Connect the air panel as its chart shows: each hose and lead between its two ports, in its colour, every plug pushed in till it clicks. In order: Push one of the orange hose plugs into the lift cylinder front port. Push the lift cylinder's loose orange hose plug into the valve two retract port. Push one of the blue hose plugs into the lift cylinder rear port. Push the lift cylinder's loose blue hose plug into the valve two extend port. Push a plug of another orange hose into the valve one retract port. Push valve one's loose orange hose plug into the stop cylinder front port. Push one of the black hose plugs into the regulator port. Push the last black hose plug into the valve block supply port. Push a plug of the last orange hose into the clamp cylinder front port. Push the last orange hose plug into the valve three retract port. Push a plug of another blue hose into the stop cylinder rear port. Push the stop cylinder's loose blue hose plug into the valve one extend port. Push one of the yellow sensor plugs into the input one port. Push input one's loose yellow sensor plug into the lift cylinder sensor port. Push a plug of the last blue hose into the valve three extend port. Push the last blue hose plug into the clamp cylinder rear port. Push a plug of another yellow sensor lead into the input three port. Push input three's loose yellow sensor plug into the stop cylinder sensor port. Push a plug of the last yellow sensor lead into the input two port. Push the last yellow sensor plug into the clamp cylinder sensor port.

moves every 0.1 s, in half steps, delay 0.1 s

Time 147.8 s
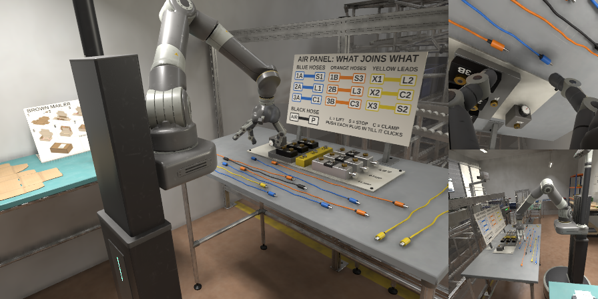C519 R534611575496598520409488540078t500448676i530625657m500549678r470625657e462481543

R509518516500536500500
R512524519502548499500
R513528518502550499500
R512530516500546500500
R508536511500532500500
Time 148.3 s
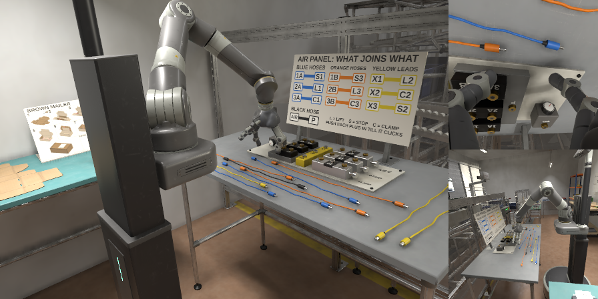C519 R537617579504598521432488572078t500448676i530625657m500549678r470625657e460486547

R505538506502516499500
R502532503
R499524498
R494514495
R487508490
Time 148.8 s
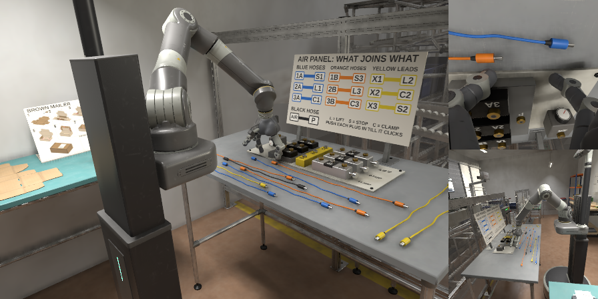C519 R538625580507598520440488579077t500449676i530625657m500549678r470625657e461492552

R475510484
R466508475
R463502470e480484490
R460500470
R465500473
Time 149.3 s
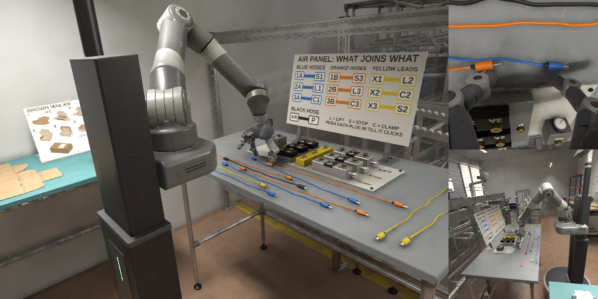C519 R530627575507598521440488579077t500449676i530625657m500549678r470625657e457489550

R474498479
R490480490
R500460500
R504452505
R505456504
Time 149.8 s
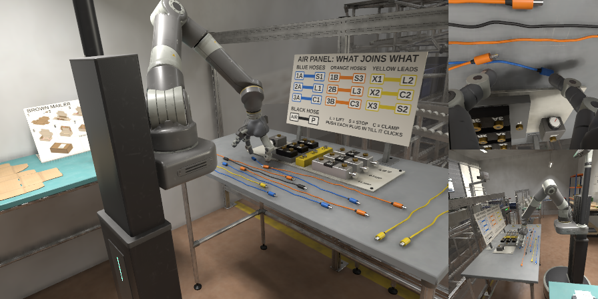C519 R526621571507598521440487579077t500449676i530625657m500549678r470625657e453483545

R504474502
hold
hold
hold
R504488495500496500500t500504498m500496498
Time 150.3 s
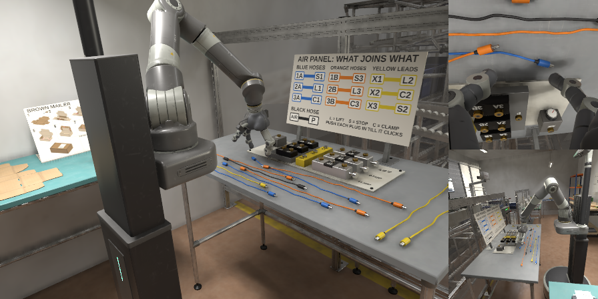C519 R526616572507598520440488579077t500449676i530625657m500549678r470625657e452480543

R509474488498490501500t500510490m500488486
R519462476498482501500t500512485m500488485
R533458463498474501500t500512484m500488485
R546466448496470501500t500510489m500489493
R557478435496468501500m500489497e548498494
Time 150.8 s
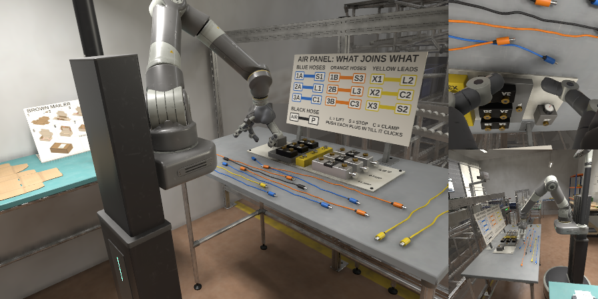C519 R532608565503598520428488568048t500462662i530625657m500534662r470625657e455476538

R563490428496466501500m500494499
R568498424496466501500t500502500m500495500
R567500423494466499500t500504502
R567500423494466499500t500506502
R567500423494466499500t500504500i500499501m500498499r500499501
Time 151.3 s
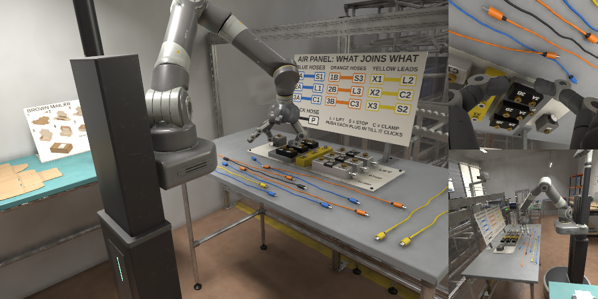C519 R549606545497599516409490541031t500470657i530625657m500524660r470625657e471477537

R567500423496466498500t500507498i500494505m500492496r500494505
R567500423496468498500t500500499i500500501m500498499r500500501
R565500424496468498500t500503499i500497503m500494498r500497503
R565500424496466498500t500500501i500503497m500504502r500503497
R567500423495466496500t500500501
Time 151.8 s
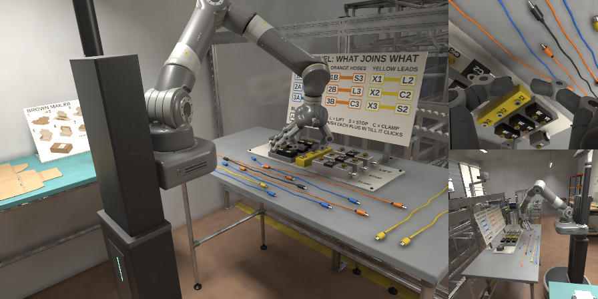C519 R568606523493599510401492509021t500474657i530623659m500519658r470623659e491481534

R566500421495468496500
R565500424496468495500i500505496r500505496e558526481
R565502424496466495500i500505496r500505496e557528480
R565504424496466495500e560528473
R564510422498466497500e559528469
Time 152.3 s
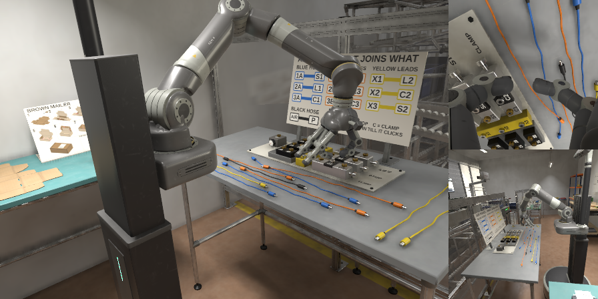C519 R586606501493600504403494476025t500474658i530623659m500523660r470623659e508488528

R564512422498468497500
R565514424498468494500
R565516424498466494500
R564520425498466494500
R562524429498468494500
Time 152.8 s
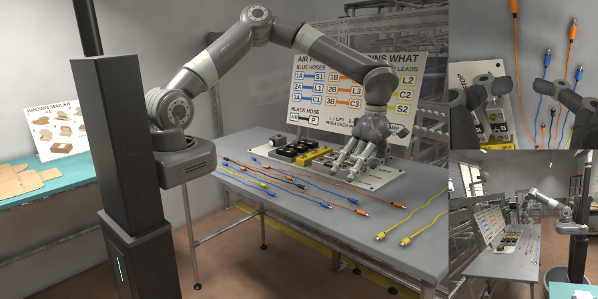C519 R604610479495600501416496446026t500474658i530625657m500523660r470625657e525497517

R553530438498474494500
R543536451499478496500
R529532466499486496500
R517524480499494496500
R508512494
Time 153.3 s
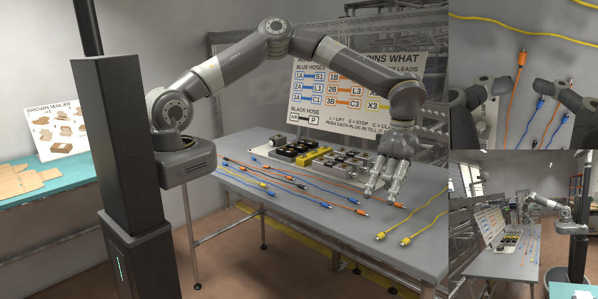C519 R616619465498600499429498429026t500474658i530625657m500523660r470625657e537507506

hold
hold
hold
R499514498t500498500m500502500
R500532497
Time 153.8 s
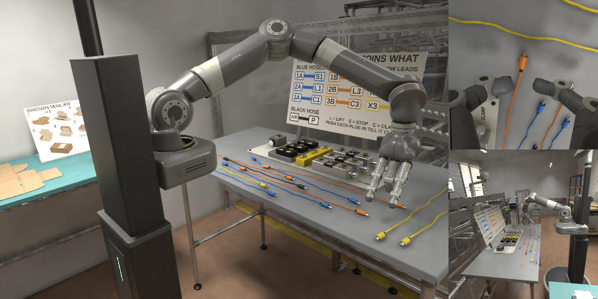C519 R616620465499600499429498429026t500474658i530625657m500523660r470625657e537508506

R503546498
R503552498
R500546497
R500532500
R500520500
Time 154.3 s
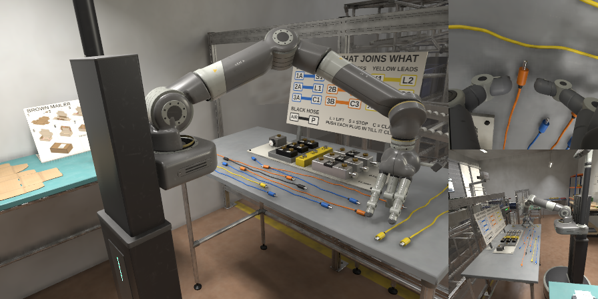C519 R617632464498600499429498429029t500473658i530625657m500525660r470625657e541515505

R500512500
hold
R500504500500498500500t500499501
hold
Rm500501501
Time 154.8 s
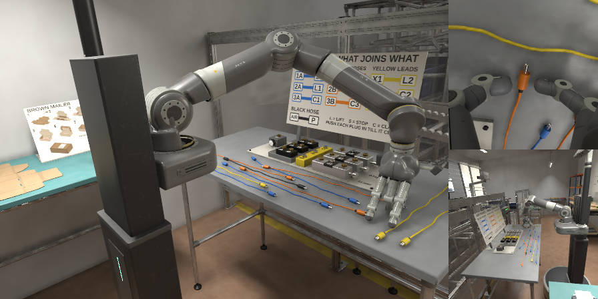C519 R617634464499600499430499429029t500473657i530625657m500525660r470625657e541517505

hold
Rt500499502
R498502501
R498500501t500503502m500497501
Rt500504500m500495500
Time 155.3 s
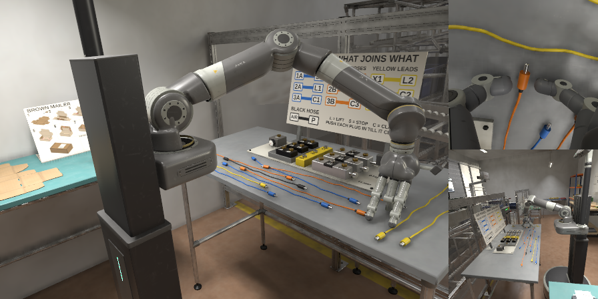C519 R617634464499600499430499429029t500473658i530625657m500525660r470625657e541517505

Rt500504500
Rt500504500m500495500
R499500498m500495500
Rt500503500m500495500
Rt500504500m500495500
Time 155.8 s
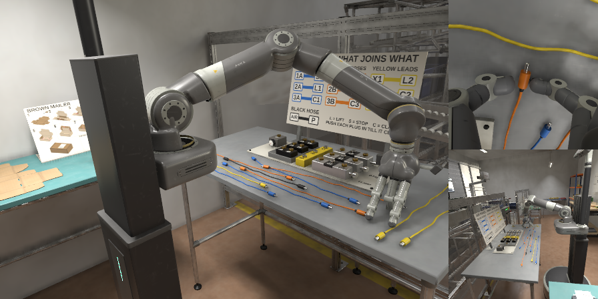C519 R617633464499600499430499429018t500477658i530625657m500518660r470625657e541517505

Rt500504500m500495500
R499502498t500504500m500495500
Rt500504500m500495500
Rt500503498m500494497
Rt500511493i500496503m500483489r500497503
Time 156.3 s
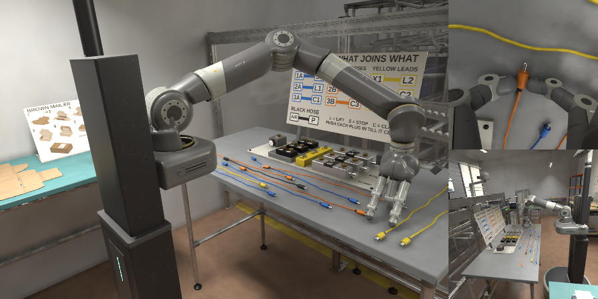C519 R617633464499600499430499429009t500480659i530625657m500513661r470625657e541517505

Rt500518489i500493506m500473481r500493506
Rt500519488i500493506m500471479r500492506
Ri500492506m500472481r500492506
Ri500492506r500492506
Rt500518489i500492506r500492506
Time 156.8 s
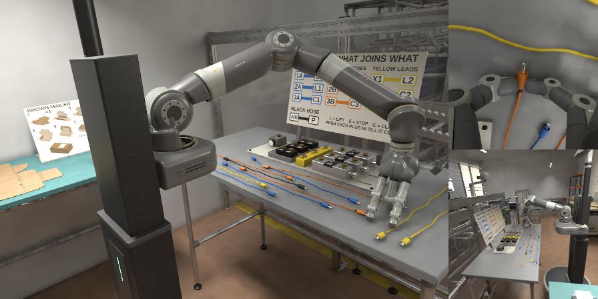C519 R617634464499600498430498429005t500482657i530620661m500511659r470617664e541517505

Rt500519489i500492506m500472480r500492505
Rr500492505
R502498503i500492506r500492505
R500484503502498499500
R497466502503494500500i500492506m500471480r500492505
R490440510504480502500i500492505r500492505
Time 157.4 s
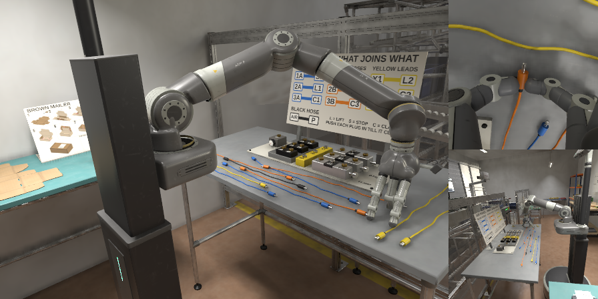C519 R616632464498600498430497428005t500483657i530613666m500511659r470609669e541516506

R484422519506466505500i500492505r500492505
R477422532507452510500i500492505r500492504
R470436540508444514500i500493504r500495502
R461460554506442515500
R453482565505440516500r500497501
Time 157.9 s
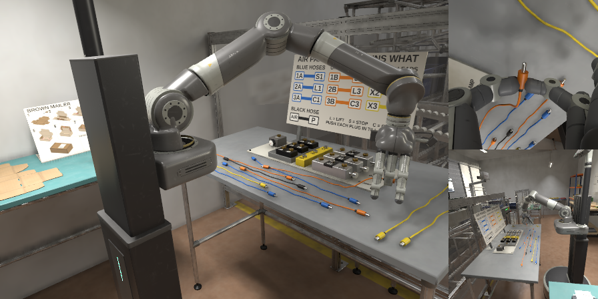C519 R611614470492600502460498408005t500483657i530602673m500511660r470597675e535503506

R448498574502440516500i500498501
R446506575502440516500
R446506575500440517500
R446506575498442517500
R446508578496442515500
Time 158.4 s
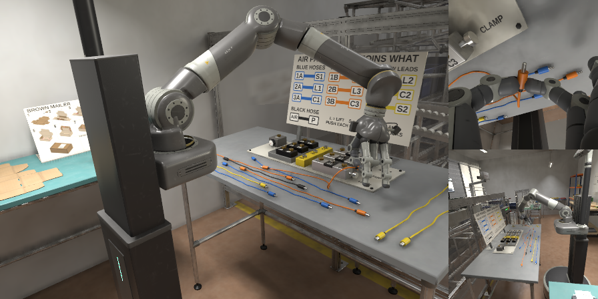C519 R597612490478597495517499402005t500483658i530599675m500511660r470595676e527499515

R448512574495444514500
R460522560496456511500
R477534542496472508500
R495546524499486506500
R508546514
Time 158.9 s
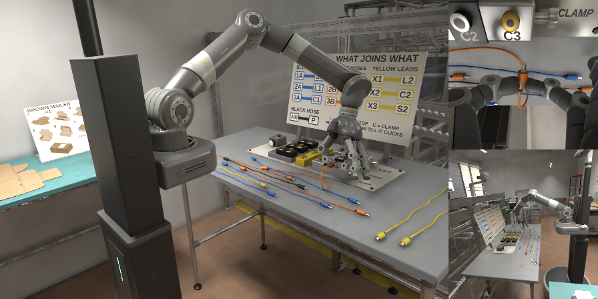C519 R585617507473594480559499419005t500483658i530599675m500511660r470595676e520500527

R510534507
R508516507
R506502505502500496500
R505494504504500492500
R505488504507500490500
